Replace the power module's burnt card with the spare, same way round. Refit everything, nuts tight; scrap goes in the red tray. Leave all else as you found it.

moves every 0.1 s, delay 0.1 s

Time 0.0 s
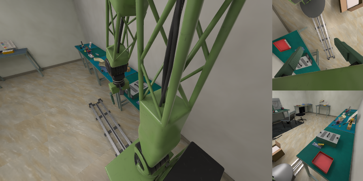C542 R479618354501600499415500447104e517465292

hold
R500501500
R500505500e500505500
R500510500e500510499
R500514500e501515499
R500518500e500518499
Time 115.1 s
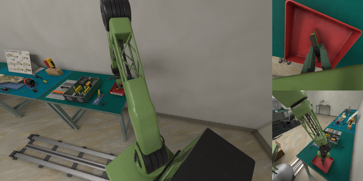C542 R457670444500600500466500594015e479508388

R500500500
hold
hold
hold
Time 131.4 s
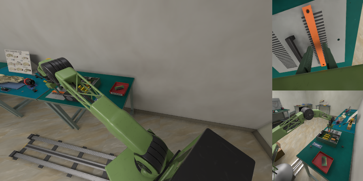C542 R298674430500600500482500402031e389571371

R500510500
R500505500
hold
hold
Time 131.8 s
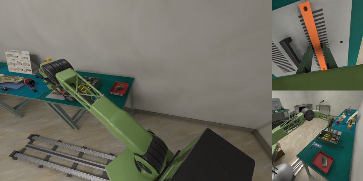C542 R298677430500600500482500402031e388573371

R500500500500500500480
hold
hold
hold
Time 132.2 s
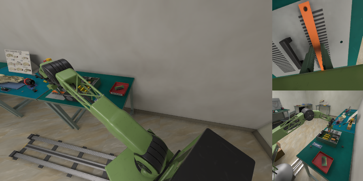C542 R298677430500600500482500402019e388573371

hold
hold
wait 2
R500494500
R500486500
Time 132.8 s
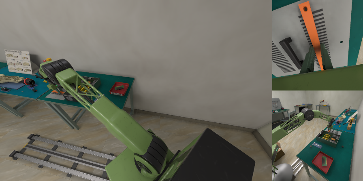C542 R298676430500600500482500402019e389572371

R501472500
R503462500
R511454500
R522455500
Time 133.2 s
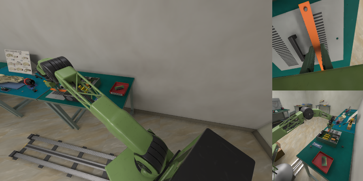C542 R299666430500600500482500402019e391567370

R536464501
R547477501
R553488501
R554493500
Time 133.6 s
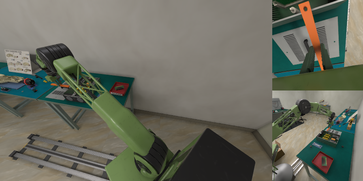C542 R313651431500600500482500402019e402548368

R555496500
R555496500
R555496501
R554498501
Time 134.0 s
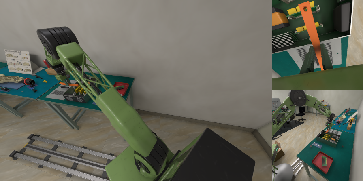C542 R339649431500600500482500402019e420527367

R550503501
R543508500
R528515500
R514519500
